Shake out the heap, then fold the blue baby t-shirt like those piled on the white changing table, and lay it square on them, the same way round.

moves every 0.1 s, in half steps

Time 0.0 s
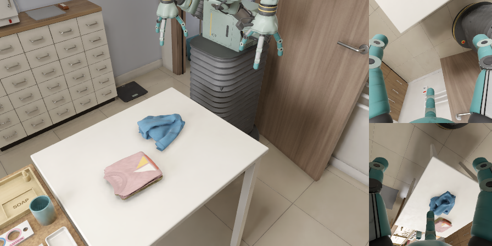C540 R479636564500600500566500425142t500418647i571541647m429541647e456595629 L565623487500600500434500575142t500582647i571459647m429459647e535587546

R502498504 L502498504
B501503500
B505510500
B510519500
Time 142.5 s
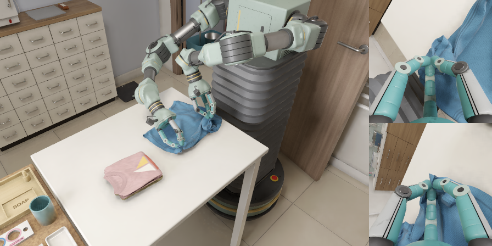C540 R492692445556547432469588535002t500495647i508508647m492507647e468652553 L521685479537583458414514451000t500508647i506496647m493495648e538601456

R493506510484500485500 L480526525
R495508511487500488500 L480524525
R496506510490500490500 L480522525
R497506509493500493500 L480520525500500500500
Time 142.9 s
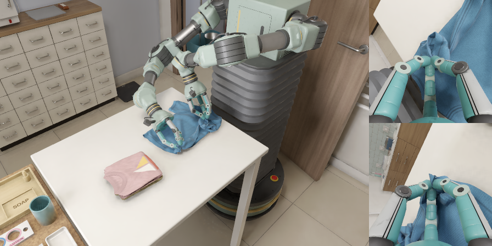C540 R491693446559539429475592529002t500495647i508508647m492507647e471658556 L518689483538582457414513451000t500508647i506496647m493495648e534605461

R496504507494500495500 L481518523
R499504507496500496500 L482516522
R496504507 L482514522
R497504506497500497500 L485514522
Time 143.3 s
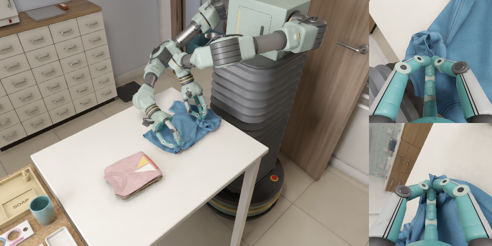C540 R490694447560535428477594526002t500495647i508508647m492507647e472660557 L514693487538582457414514451000t500508647i506496647m493495648e532609466

R499502504 L489508515
hold
hold
hold
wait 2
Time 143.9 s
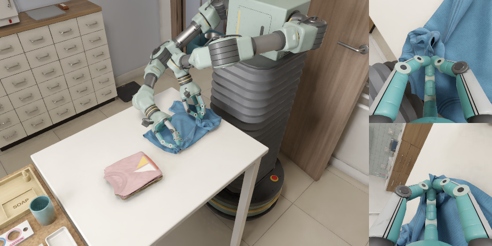C540 R489695448560534428478594525002t500495647i508508647m492507647e472660557 L513694489538582457414514451000t500508647i506496647m493495648e531610468

L504498498
R503496500
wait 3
Lt500475484i472517475m530519474
L501496501t500490492i487508488m515510488
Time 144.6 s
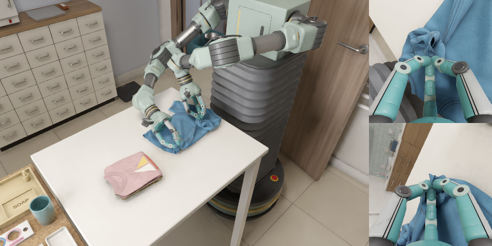C540 R489695448560534428478594526002t500495647i508508647m492507647e472660557 L513694488538582457414514451000t500508647i506496647m493495648e531610468

Lt500507498i505497497m495498497
Lt500513499i512493499m488494499
L501496501t500514500i514491501m485493500
Lt500509501i511494502m489495501
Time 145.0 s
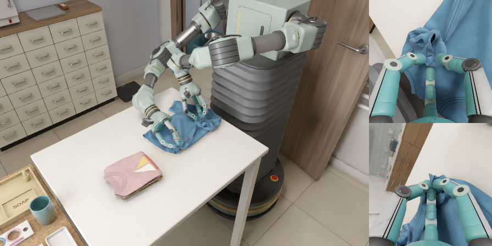C540 R489695448560534428478594526002t500495647i508508647m492507647e472660557 L513694489538582457414514451025t500521646i517490646m483490646e531610468

Lt500503501i504498501m496498501
hold
Lt500499500
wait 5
L493494510
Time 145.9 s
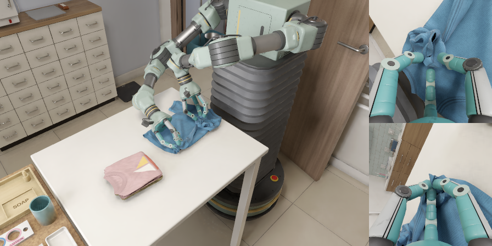C540 R489695448560534428478594526002t500495647i508508647m492507647e472660557 L513694489538582457414514451028t500522646i519489646m481489647e531610468

L485490519501500501500
L478486526503500503500
L480480525504500504500
L488472516506500505500
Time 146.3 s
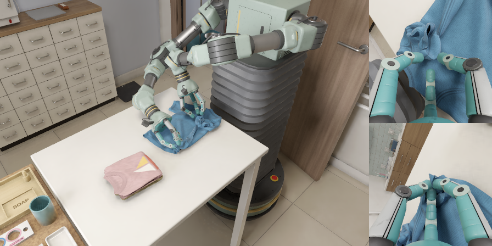C540 R489695448560534428478594525002t500495647i508507647m492507647e472660557 L510692492537583458414513451028t500522646i519489646m481489647e529609471

L497462506509500508500
L505448494513500512500
L512434487516500515500e535460437
L515426478520500519500
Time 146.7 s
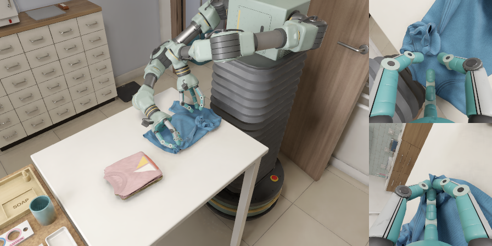C540 R489695448560534428478594526002t500495647i508507647m492507647e472660557 L509685492532587463413512452028t500522646i519489646m481489647e532603466

L519426474522500521500
L523434464525500523500
L531444455525500523500
L539454441526500525500
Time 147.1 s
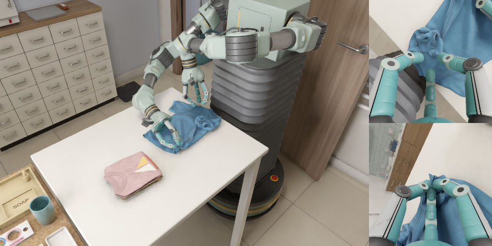C540 R489694448560534428478594525002t500495647i508507647m492507647e472661557 L512674487521595476412507453028t500522646i519489646m481489647e542597450

L547460429528500526500
L553466420528500526500
L557474419528500523500
L554482422525500520500
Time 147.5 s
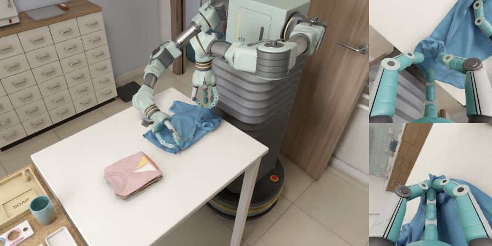C540 R489695448560534428478594526002t500495647i508507647m492507647e472661557 L518669477508599490411503454028t500522646i519489646m481489647e563599430

L550490426520500519500
L543496433518500516500
L539500441516500515500
L534502447513500512500
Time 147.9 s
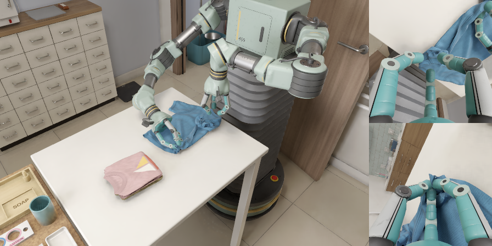C540 R489695447560534428478594526002t500495647i508507647m492507647e472661557 L525668465498600502411499454028t500522646i519489646m481489647e583606419

L531504452512500511500
L528506458510500510500
L524506462509500508500
L523506467507500507500
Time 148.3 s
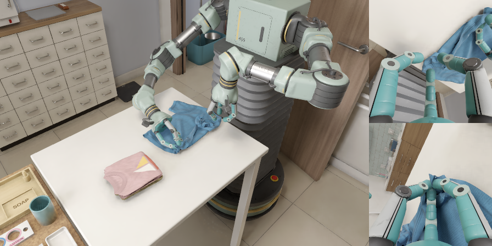C540 R489695447560534428478594526002t500495647i508507647m492507647e472661557 L530669456491599510411497454028t500522646i519489646m481489647e596611415

L519506471506500505500
L515504481
hold
hold
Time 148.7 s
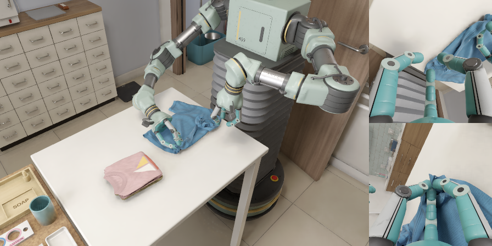C540 R489695447560534428478594526002t500495647i508507647m492507647e472661557 L532670452489598513411496454028t500522646i519489646m481489647e602614414

L500498503
hold
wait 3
L499496504
L497496506
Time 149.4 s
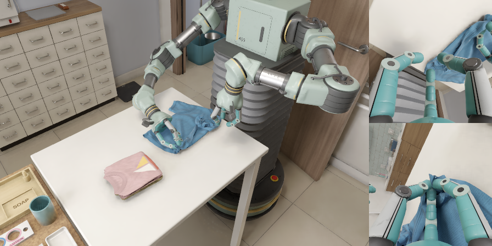C540 R489695447560534428478594526002t500495647i508507647m492507647e472661557 L532670452489598513411496454028t500522646i519489646m481489647e602614414

hold
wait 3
R500498503
R499500504
R495504506
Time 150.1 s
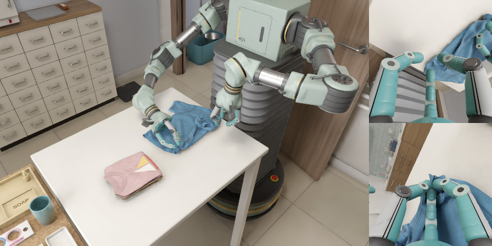C540 R489695447560534428478594526002t500495647i508507647m492507647e472661557 L532670452489598513411496454028t500522646i519489646m481489647e602614414

R493506507
R493506507
R495504506
R497502506
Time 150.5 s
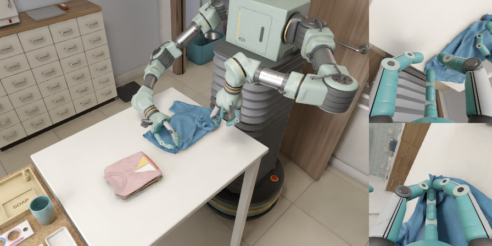C540 R488696448560534428478594526002t500495647i508507647m492507647e472661557 L532670452489598513411496454028t500522646i519489646m481489647e602614414

R499500504
hold
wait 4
R499498504
hold
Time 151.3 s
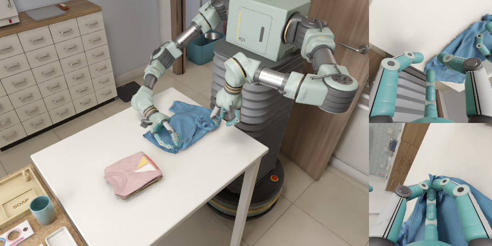C540 R488696448560534428478594526002t500495647i508507647m492507647e472661557 L532670452489598513411496454028t500522646i519489646m481489647e602614414

hold
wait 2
Rt500523484i472481476m527482477
R503496503t500510492i484488488m515489488
R503494503t500494498i500498497m499498497
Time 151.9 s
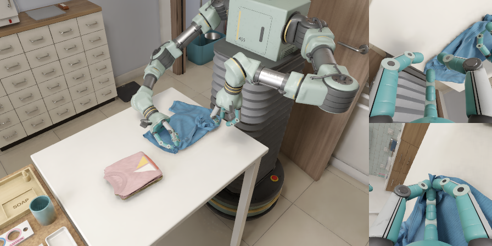C540 R487697449560534428478594526002t500494646i509506647m492506646e472661557 L532670452489598513411496454028t500522646i519489646m481489647e602614414

Rt500489500i506502500m493502500
R500496503t500489501i507503501m493504501
R500496503t500491501i506503501m493504502
Rt500497500i503501500m497502500
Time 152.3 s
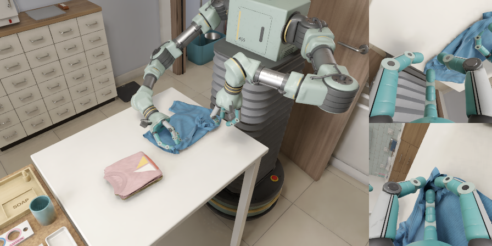C540 R487696449560534428478594526018t500482647i514508647m486508646e472661557 L532670452489598513411496454028t500522646i519489646m481489647e602614414

Rt500501500m500501500
Ri499500500
Rt500501500
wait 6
R495496511
R487496520
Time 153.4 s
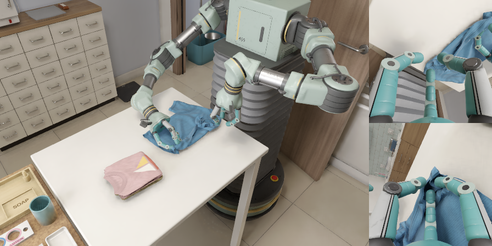C540 R487696449560534428478594526018t500483647i514508646m485509646e472661558 L532670452489598513411496454028t500522646i519489646m481489647e602614414

R478494526
R477492528
R480488528501500501500
R481486526503500503500i501500500
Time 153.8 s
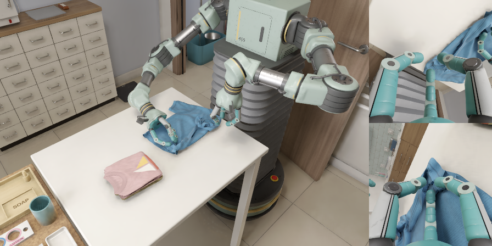C540 R483695453560534428478594526018t500483647i514508646m486509646e470661561 L532670452489598513411496454028t500522646i519489646m481489647e602614414

R483478527507500507500
R484470529510500510500
R485458530515500516500
R490454531519500518500
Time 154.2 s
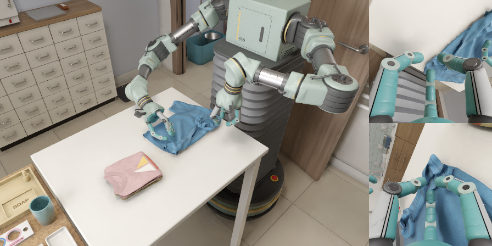C540 R480691458558542430472591532018t500483647i515508646m486509646e466656566 L532670452489598513411496454028t500522646i519489646m481489647e602614414

R491450530522500521500
R495454531523500522500
R500456535523500522500
R507458539525500523500
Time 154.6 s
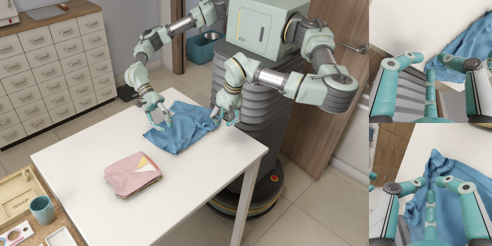C540 R479684463552558437462582544018t500483647i515508646m486509646e459645570 L532670452489599513411496454028t500522646i519489646m481489647e602614414

R514460543525498523500
R519460548525498523500
R523462549525498523500
R527464550526500525500
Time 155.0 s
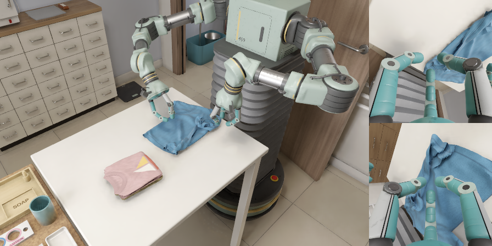C540 R482679470545571445453571553018t500483647i515508646m486509646e455633573 L532670452489599513411496454028t500522646i519489646m481489647e602614414

R534468548526500525500e487424493
R536474547526500525500
R538480541525500523500
R539486537526500522500
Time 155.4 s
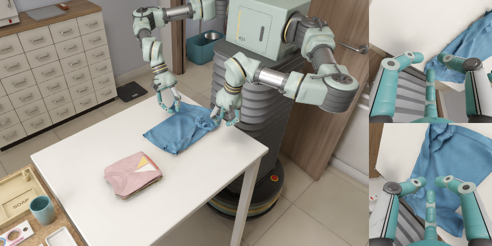C540 R488675478533585458444553564018t500483647i515508646m486509646e453621572 L532670452489599513411496454028t500522646i519489646m481489647e602613414

R538488533525500520500
R538490530525500520500
R538490527522500518500
R538492524522500518500
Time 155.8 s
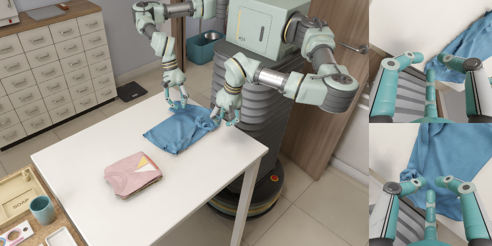C540 R493674483523593471439537570018t500483647i515508646m486509646e453613566 L532670452489599513411496454028t500522646i519489646m481489647e602613414

R536492520519498515500
R533494517517498514500
R532496516516498512500
R530496515515500511500
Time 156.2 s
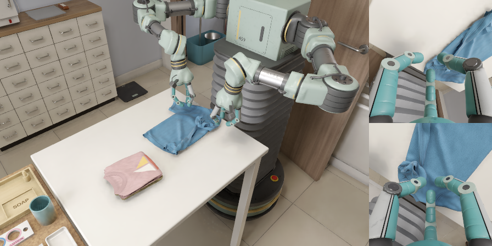C540 R499674486516597481436525573018t500483647i515508646m486509646e455607559 L532670452489599513411496454028t500522646i519489646m481489647e602613414

R529496513512500511500
R524496512510500510500
R524498512510500510500
R522498509510500507500
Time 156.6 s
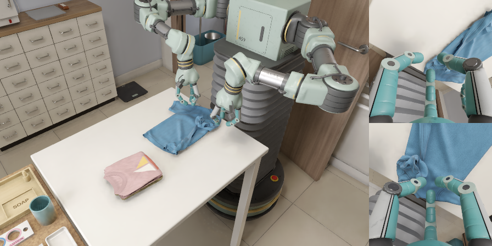C540 R503674488511599487435517574018t500483647i515508646m486509646e457604553 L532670452489599513411496454028t500522646i519489646m481489647e602613414

R516496507
R509498505503500503500
R503498503501500501500
hold
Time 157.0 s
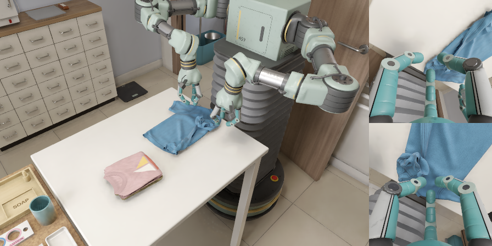C540 R504674488509599489435514575018t500483647i515508646m486509646e459603551 L532670452489598513411496454028t500522646i519489646m481489647e602613414

hold
hold
R495496509500502500500 L502500504500496500500t500501500i501500500m499500500
R489496515500506500500 L500502506503490500500
R482494519501510499500 L499506507503486500500
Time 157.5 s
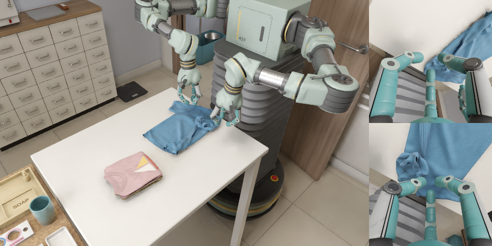C540 R503674489509599490436514575018t500483647i515508646m486509646e458603551 L532670452489598513412496452029t500523646i520489646m480489647e602614414

R478494521501512499500 L497506509503484500500
R474494522501514499500 L497508509504482498500
R471494525501516499500 L498508511504480498500
R466496528501518499500 L496510513506476500500
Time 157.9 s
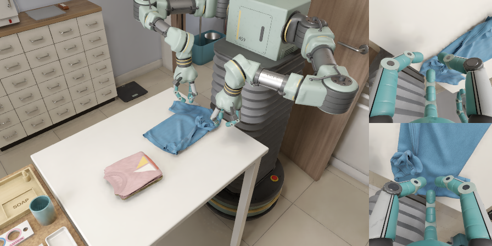C540 R500673491509599490441514579018t500483647i515508646m486509646e457603556 L531672453488598514416498445030t500523646i520489646m480489647e602614414

R460494531501520499500 L495512514506474500500
R454496534503524497500 L495516517507472498500
R450494536503526497500 L494518519507470498500
R446496537503528497500 L492520520507468498500
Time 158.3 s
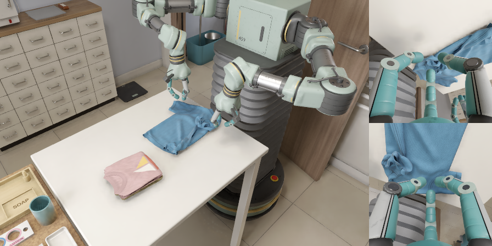C540 R492673497509599490452513587018t500483647i515508646m486509646e454603564 L530675456486598516427501432030t500523646i520489646m480489647e601616415

R443496537503530497500 L492522523507468498500
R442498539503532497500 L491522524506468497500
R440498537503534497500 L488524527507470496500
R440500535503534497500 L488524527507470496500
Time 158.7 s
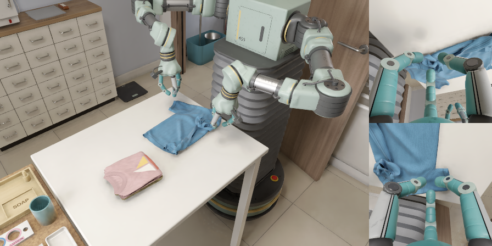C540 R484672502509599490466513593018t500483647i515508646m486509646e452603574 L529678459485597517439504421030t500523646i520489646m480489647e599618415

R442500530503534497500 L487524529507472498500
R444500527503532497500 L488524527507474498500
R448500523503530497500 L488522527506478500500
R453500521504526498500 L490520526506480497500
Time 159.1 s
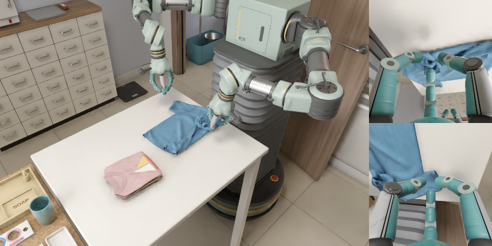C540 R473673508509599489487512598018t500483647i515508646m486509646e451604582 L526683464484597519454509412030t500523646i520489646m480489647e595621416

R458500518504524498500 L489518523504482498500
R464500515503520497500 L492514520504484498500
R468500514501518499500 L492514517503486500500
R472500512501516499500 L493512516501490499500
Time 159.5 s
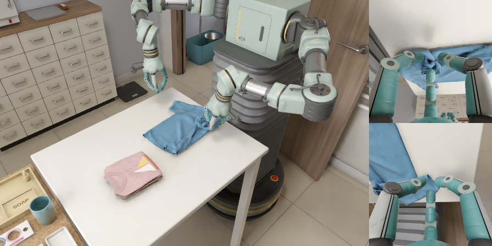C540 R466673511510599490500510599018t500483647i515508646m486509646e451605586 L524686467483597519463512408030t500523646i520489646m480489647e593623417

R476500511500514500500 L495510514501492499500
R483500506500510500500 L498506511501494499500
hold
hold
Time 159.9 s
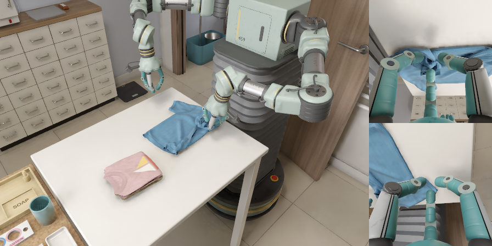C540 R463674512509599489506510599018t500483647i515508646m486509646e451605588 L524688469483597519467513407030t500523646i520489646m480489647e591624418

hold
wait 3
R506496500 L503496500
hold
hold
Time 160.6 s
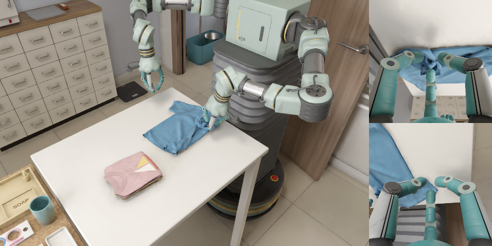C540 R463674512509599489507510599018t500483647i515508646m486509646e451605588 L524688469483597519467513407030t500523646i520489646m480489647e591624418

R503498500 L503498500
hold
hold
Lm491494500
Lm485491503
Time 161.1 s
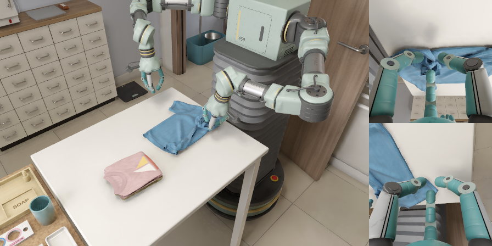C540 R463674512509599489507510599018t500483647i515508646m486509646e451605588 L524688469483597519467513407033t500523646i520489646m476486647e591624418

Lm484491503
Lm484491502
Lm484491501
Lm484490500
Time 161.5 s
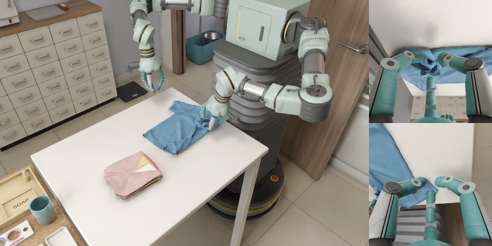C540 R463674512509599489507510599018t500483647i515508646m486509646e451605588 L524688469483597519467513407048t500523646i520489646m456475650e591624418

Lm484490498
Lm486492498
Lm489494498
Lm493496499
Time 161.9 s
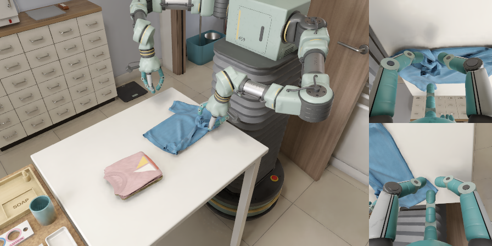C540 R463674512509599489507510599018t500483647i515508646m486509646e451605588 L524688469483597519467513407061t500523646i520489646m440465648e591624418

Lm494497499
Lm495497500
Lm495497500
Lm496497499
L500500503m495497499
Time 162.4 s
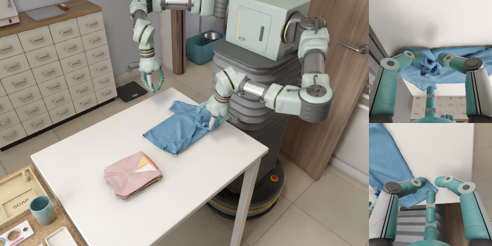C540 R463674512509599489507510599018t500483647i515508646m486509646e451605588 L524688469483597519467513407066t500523646i520489646m433462648e591624418

L497504506e497518503
L495510509e493520504
L492514512
L491516513
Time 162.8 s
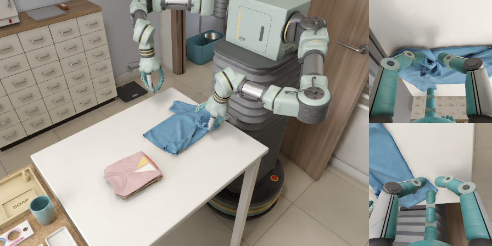C540 R463674512509599489507510599018t500483647i515508646m486509646e451605588 L523689470483597519467513407069t500523646i520489646m429459647e590627418

L489516515
L488514516
L486514517
L485514519
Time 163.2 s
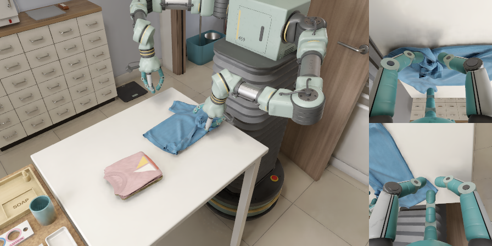C540 R463674512509599489507510599018t500483647i515508646m486509646e451605588 L521692472483597519467513407069t500523646i520489646m429459647e587629420

L484514523
L484514526
L483512527
L481508529
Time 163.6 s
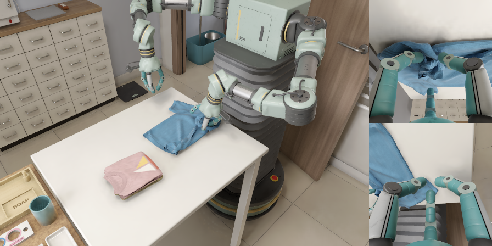C540 R463674512509599489507510599018t500483647i515508646m486509646e451605588 L518695476483597519467513407069t500523646i520489646m429459647e582631422

L481504529
L481502529
L481502526
L481502526
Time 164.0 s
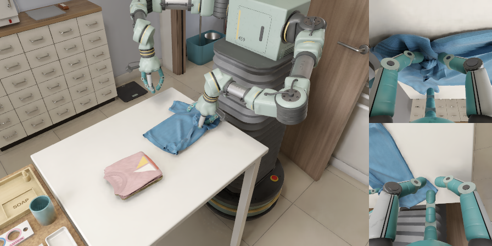C540 R463674512509599489507510599018t500483647i515508646m486509646e451605588 L515696481483597519467513407069t500523646i520489646m429459647e577632424

L484500523
L487500523
L487500520
L488500519
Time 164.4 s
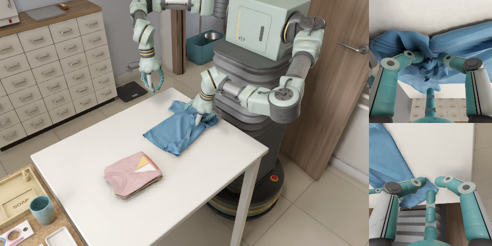C540 R463674512509599489507510599018t500483647i515508646m486509646e451605588 L511697485483597519467513407069t500523646i520489646m429459647e573633426

L489500517
L492498514
L496498510
hold
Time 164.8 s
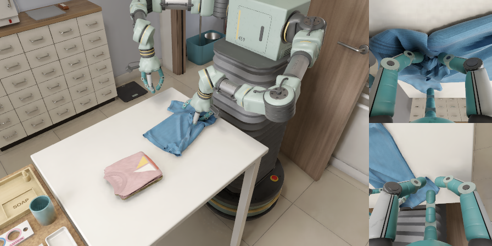C540 R463674512509599489507510599018t500483647i515508646m486509646e451605588 L509697487483597519467513407069t500523646i520489646m429459647e570633428

hold
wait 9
L504486498t500502500i502498500m507504500
L507474496m510506500
L511462491m509505499
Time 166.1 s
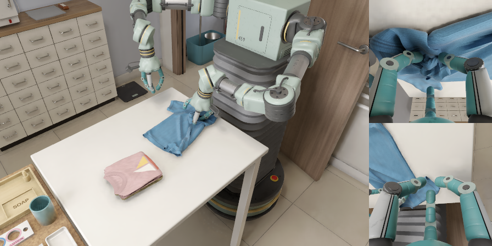C540 R463674512509599489507510599018t500483647i515508646m486509646e451605588 L510696487483597519467513407066t500524646i521488646m435463647e570632428

L512458487m509505499
L518454481500502500500m509506499
L522450474499504501500m510506500
L530444465497510500500m511506500
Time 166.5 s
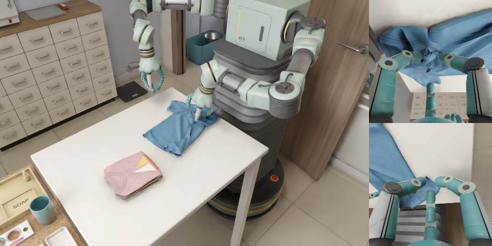C540 R463674512509599489507510599018t500483647i515508646m486509646e451605588 L512689484483597519466513407058t500525647i522487646m447469646e573626425

L535442454494516500500m511506500
L542446443493522499500m511506500
L545454438492526500500m511506500
L547464432492528500500m511506500
